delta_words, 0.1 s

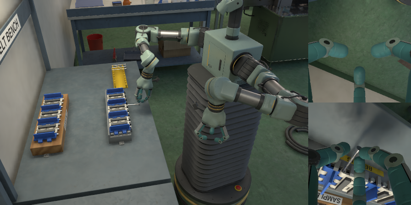R -82 872 1252, -23 97 -5, 18 0 -98, 13, tips 0 -24 147, 7 4 146, -10 5 148. L 221 750 803, 0 100 -1, 26 1 97, 36, tips 0 26 132, 23 -13 132, -22 -13 132. Base. Camera 942, -1 58 81, 100 1 0

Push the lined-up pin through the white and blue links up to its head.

R right 18 down 14 away 5 tipnear 1 tipleft 6 close 2t500500500i500501500m503499499 L left 1 tipaway 0 close 1t500501500i500500500m500500500 B500500500
